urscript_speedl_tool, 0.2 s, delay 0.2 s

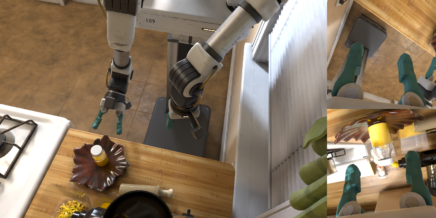R -183 703 379, -22 43 -88, 97 0 -25, 68. L 52 589 334, 0 100 0, -100 0 -8, 52. Camera 787, 0 84 54, 100 0 0

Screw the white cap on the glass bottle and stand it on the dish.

speedl(in_tool([0.002, 0.003, -0.012, 0.00, 0.00, 0.00]), a=5) # right
rq_move(15) # right
speedl(in_tool([0.000, 0.000, 0.000, 0.00, 0.00, 0.00]), a=5) # left
rq_move(72) # left
